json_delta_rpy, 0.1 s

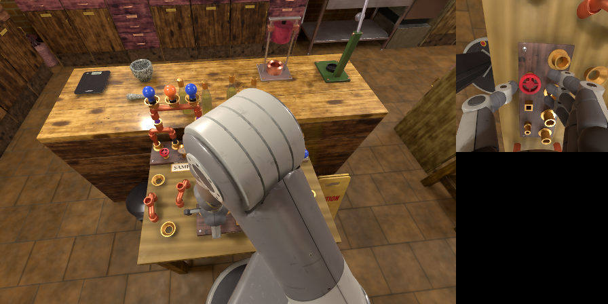R 185 368 92, 1 1 -100, 79 61 2, 56, tips 0 -40 176, 30 38 178, 0 38 178, -30 38 178. Base. Head 32 55. Camera 0 195 923, 48 30 -82, 53 -85 0

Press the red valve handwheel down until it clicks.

{"arm": {"position": {"x": 9.1, "y": 7.1, "z": 0.5}, "rotation": {"roll": -0.5, "pitch": 0.0, "yaw": 0.0}}}
